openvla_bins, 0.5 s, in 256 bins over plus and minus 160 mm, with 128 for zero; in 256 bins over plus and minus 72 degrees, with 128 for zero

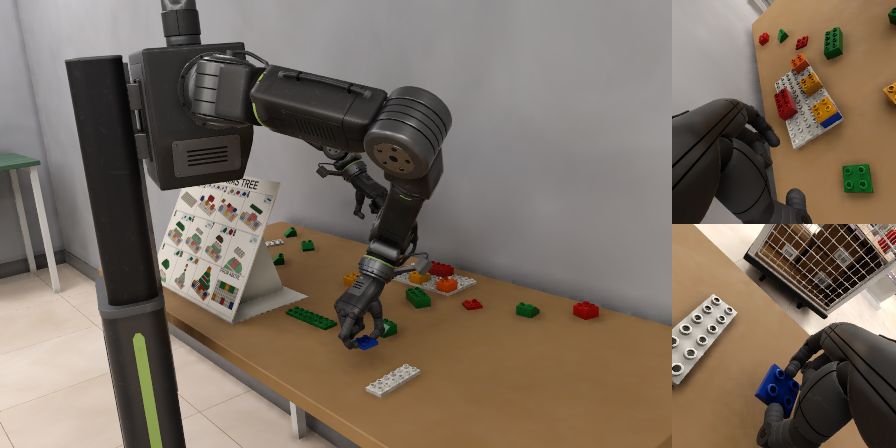R 46 205 1083, 9 96 26, -78 23 -59, 17, tips 14 18 91, 14 57 91, 6 37 53, -8 34 48, -18 34 43. L 87 -7 1564, 9 96 25, -75 -11 65, 28, tips 13 -11 90, 13 -67 92, 5 -37 63, -8 -34 55, -18 -33 50. Base. Camera 506, -8 -96 -25

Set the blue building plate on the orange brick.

130 99 124 129 145 133 6 128 128 128 128 128 128 128 128 128 128 128 128 128 128 128 128 128 128 128 128 128 90 128 128 128 128 128 128 128 128 128 128 128 128 128 128 128 128 128 128
